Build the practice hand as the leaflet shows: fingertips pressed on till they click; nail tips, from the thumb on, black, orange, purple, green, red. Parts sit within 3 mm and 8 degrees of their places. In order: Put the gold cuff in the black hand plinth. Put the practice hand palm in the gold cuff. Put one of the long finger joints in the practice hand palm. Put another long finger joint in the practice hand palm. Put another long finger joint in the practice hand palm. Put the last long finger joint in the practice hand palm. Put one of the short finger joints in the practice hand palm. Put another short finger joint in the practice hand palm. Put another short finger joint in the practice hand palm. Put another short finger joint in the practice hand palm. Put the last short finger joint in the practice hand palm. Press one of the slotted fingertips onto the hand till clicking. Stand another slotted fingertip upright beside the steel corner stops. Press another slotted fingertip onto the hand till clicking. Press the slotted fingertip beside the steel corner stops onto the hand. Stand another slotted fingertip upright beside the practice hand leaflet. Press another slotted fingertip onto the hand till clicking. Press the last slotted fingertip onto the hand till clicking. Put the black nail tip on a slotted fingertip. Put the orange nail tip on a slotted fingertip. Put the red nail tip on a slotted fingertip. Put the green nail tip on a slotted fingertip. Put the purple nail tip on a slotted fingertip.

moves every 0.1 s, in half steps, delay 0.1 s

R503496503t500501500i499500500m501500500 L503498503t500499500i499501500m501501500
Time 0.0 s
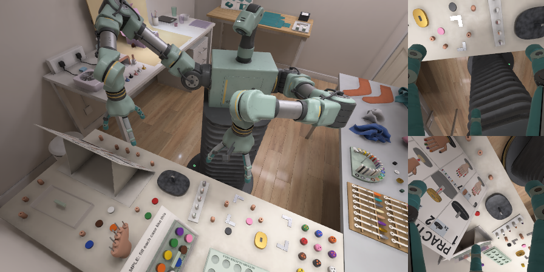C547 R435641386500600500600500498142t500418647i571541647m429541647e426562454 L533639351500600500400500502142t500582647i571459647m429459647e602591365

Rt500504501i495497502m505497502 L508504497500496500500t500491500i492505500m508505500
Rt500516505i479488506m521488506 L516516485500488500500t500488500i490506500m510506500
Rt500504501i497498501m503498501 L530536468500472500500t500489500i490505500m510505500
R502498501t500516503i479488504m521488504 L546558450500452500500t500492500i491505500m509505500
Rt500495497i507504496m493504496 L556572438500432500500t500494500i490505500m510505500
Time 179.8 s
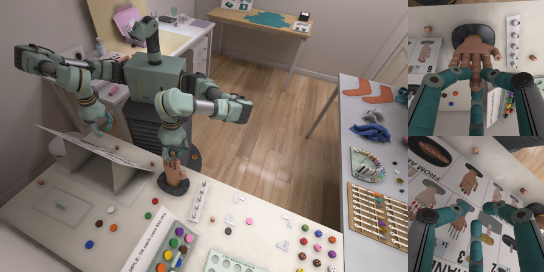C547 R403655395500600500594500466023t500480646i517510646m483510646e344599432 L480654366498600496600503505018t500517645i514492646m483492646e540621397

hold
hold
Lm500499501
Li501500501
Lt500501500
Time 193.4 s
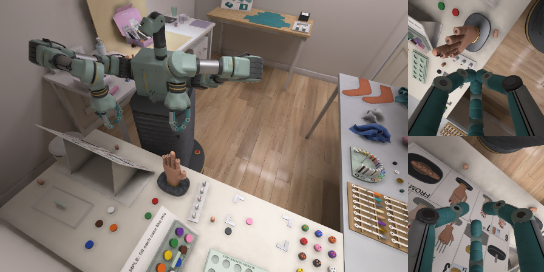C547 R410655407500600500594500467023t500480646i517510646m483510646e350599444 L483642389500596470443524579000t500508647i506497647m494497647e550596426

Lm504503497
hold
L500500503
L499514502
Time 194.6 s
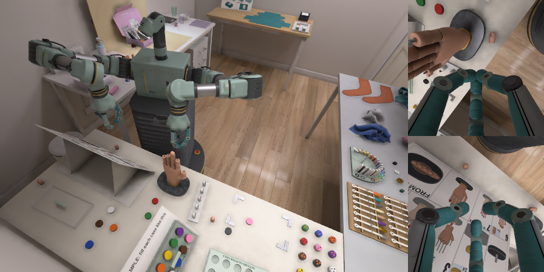C547 R410655407500600500594500467023t500480646i517510646m483510646e350599444 L483671389500596470443524578000t500508647i506497647m493497647e552609419

L500626503
L499602504
L499576504
L499544504
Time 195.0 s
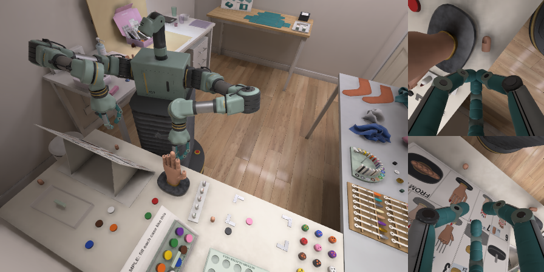C547 R410655407500600500594500467023t500480646i517510646m483510646e350599444 L483691389500596471443524578000t500508647i506497647m493497647e552621414

hold
L500506503
Li496502497
hold
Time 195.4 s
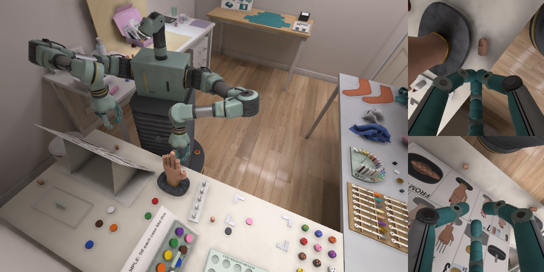C547 R410655407500600500594500467023t500480646i517510646m483510646e350599444 L483695390500596470443524578000t500508647i506497647m493497647e551624412

hold
L498512499500502500500
L498526496
L498538496
L498542499500502500500
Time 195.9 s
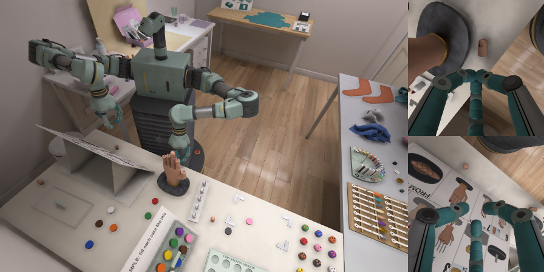C547 R410655407500600500594500467023t500480646i517510646m483510646e350599444 L483697389499596470443524579000t500508647i507496646m493497647e551626412

L499540502i495502498
L499536502
L500532503
L499526502
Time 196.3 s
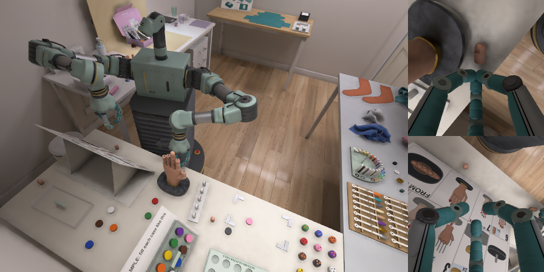C547 R410655407500600500594500467023t500480646i517510646m483510646e350599444 L483704389499596471444524579000t500508647i507496647m493496647e551630410

L493516502
L486506501498502499500
L480500501498512496500
L479500500498524493500
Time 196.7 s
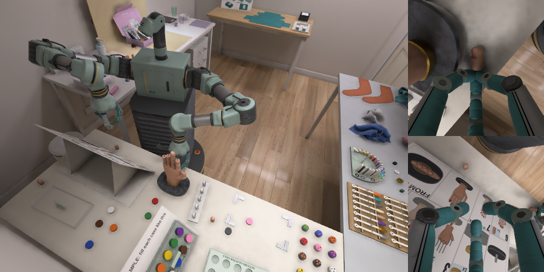C547 R410655407500600500594500467023t500480646i517510646m483510646e350599444 L482707389499596470444524580000t500507646i506496647m493496647e550632409

L476498500501532490500t500496498i494504496m506505496
L476498500499536489500t500493496i489506493m511507493
L476498500499538489500t500491495i488507492m512508492
L474498499499540489500i488507493
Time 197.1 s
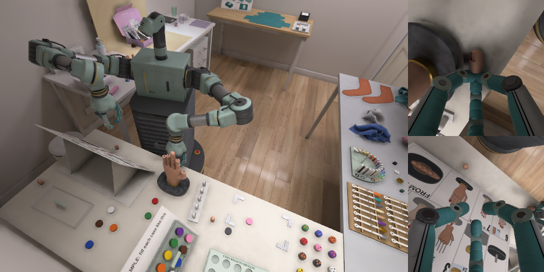C547 R410655407500600500594500467023t500480646i517510646m483510646e350599444 L478707388499596470458527587000t500507646i506496646m494496647e546630408

L474498499499538489500m512507493
L473498501500538487500t500493496i490506494m511506494
L475498502500538487500t500495498i492505496m508504496
L473498501499538489500t500496499i494504497m506504497
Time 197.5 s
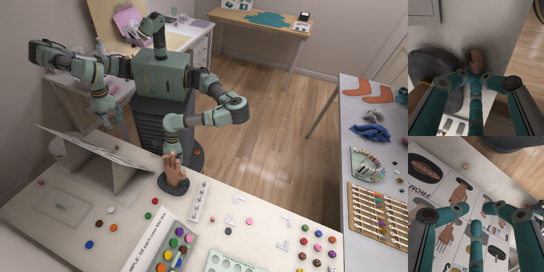C547 R410655407500600500594500467023t500480646i517510646m483510646e350599444 L474707388499595470480529594000t500507646i506496646m494496647e541628406

L473498501499538489500
L476498500499536489500
L483498501499526492500t500495498i492505496m508505496
Li493504497m507504497
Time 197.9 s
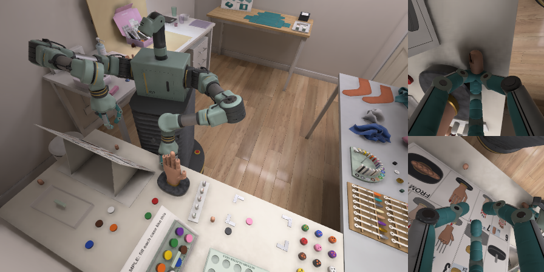C547 R410655407500600500594500467023t500480646i517510646m483510646e350599444 L470707388499596470502530595000t500507647i506496647m493496647e536626404

L497494500i492505496m507505496
L503490500500502500500t500494497i491505495m509505495
L503478500t500495497i492505495m508505495
L503466500t500494497i491505495m509505495
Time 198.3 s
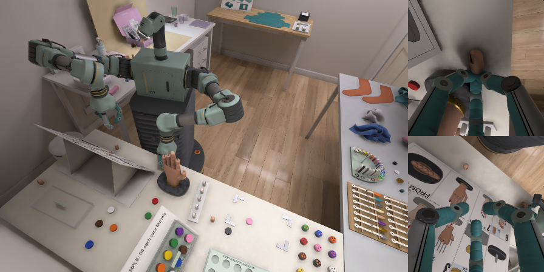C547 R410655407500600500594500467023t500480646i517510646m483510646e350599444 L469707388499596470509530595000t500507647i506496647m494496647e534625404

L502452501t500493496i490506494m510506494
L500446503t500492496i489506494m511506494
L500446503t500491496i488507493m512507493
L500454503t500490495i487508492m513507492
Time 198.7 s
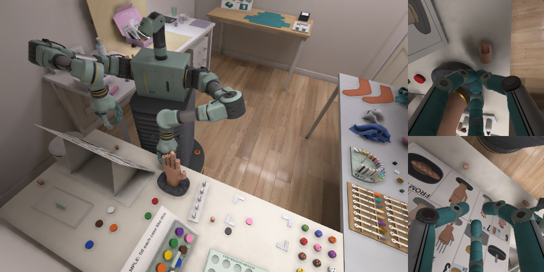C547 R410655407500600500594500467023t500480646i517510646m483510646e350599444 L469701387499595470509530595000t500507647i506496647m494496647e536621406

L502468501t500493496i490506494m510505494
Lt500496498i494504497m506503497
Li495503497m505503497
L499496502t500496498
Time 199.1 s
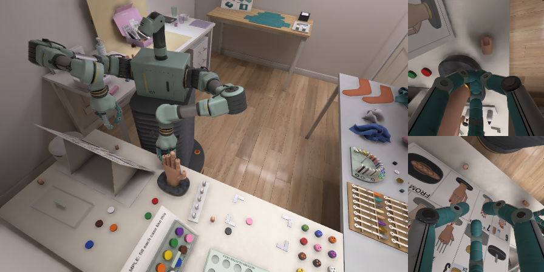C547 R410655407500600500594500467023t500480646i517510646m483510646e350599444 L469695388499596470509530595000t500507647i506497647m494496647e536617407

hold
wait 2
R514498499502486504500t500495500i504502500m496502500 L508484507500496500500
R530498496502468510500 L515466510503490500500
R546500492503444518500 L530436518506480500500
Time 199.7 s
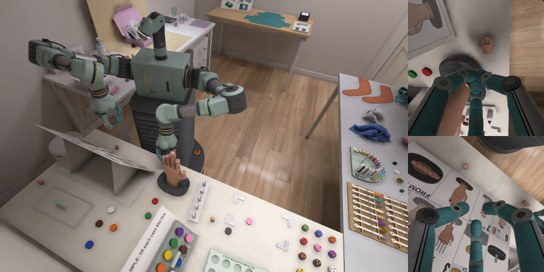C547 R410655407500600501595500469025t500479646i517510646m483510646e350599443 L469694388499596470509529595000t500507647i506496648m493496647e536617407

R556500493502424525500 L541414522510470501500
R559500493499412528500 L550394527511458502500
R558500494495406530500 L555384529516448503500t500496498
R554500496492404530500 L555378531517440504500
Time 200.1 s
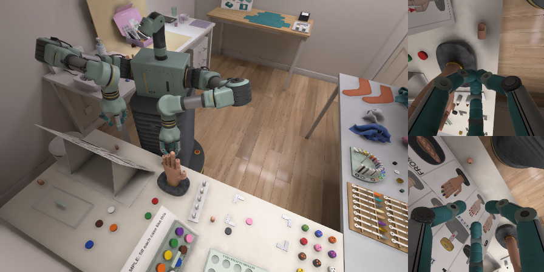C547 R418656405487599499599513505032t500475646i521512646m479512646e363594439 L475683391503597475494525597000t500507647i506496648m493496647e541610412

R548500496488404529500 L556378533519434506500
R545500497485404527500 L556378533519432509500
R542500497482404524500 L556378533519432509500
R541500498477404520500 L556378533518436510500
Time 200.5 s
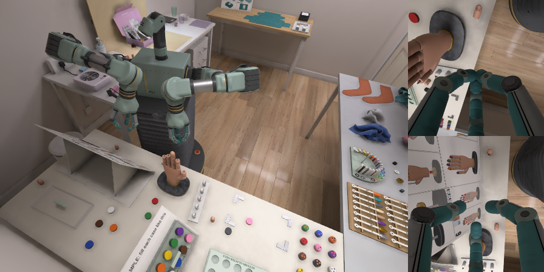C547 R426656404475595483579530554032t500475646i521512646m479512646e375589438 L485663396507599486460515590000t500508647i506496647m493496647e549601421

R540500500474404517500 L556378533515438510500m505504497
R538500499471404515500 L555382531512446510500i495503497
R538500499470404511500 L550390530509454508500
R537500497469404505500 L540412524508468507500t500496498
